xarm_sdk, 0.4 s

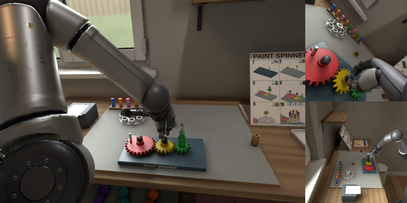R 312 -405 85, 0 0 -100, 80 -60 0, 19, tips 13 24 104, 20 56 105, 6 56 105, -8 33 55. Base. Camera -146 -245 435, 87 -25 -43, -30 -95 -6
arm.set_servo_cartesian([311.7, -405.0, 85.5, 180.0, 0.2, 53.0])
arm.set_gripper_position(199)
arm.move_thumb(12.8, 24.4, 104.2)
arm.move_index(19.6, 56.1, 105.1)
arm.move_middle(5.6, 55.7, 104.9)
arm.move_ring(-8.3, 33.5, 55.1)
base.move(0.0, 0.0, 0.0)

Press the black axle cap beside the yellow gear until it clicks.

arm.set_servo_cartesian([311.1, -405.1, 90.2, 180.0, 0.2, 52.9])
arm.set_gripper_position(167)
arm.move_thumb(12.2, 27.0, 104.6)
arm.move_index(19.5, 52.1, 105.1)
arm.move_middle(5.1, 51.4, 104.7)
arm.move_ring(-8.3, 33.5, 55.2)
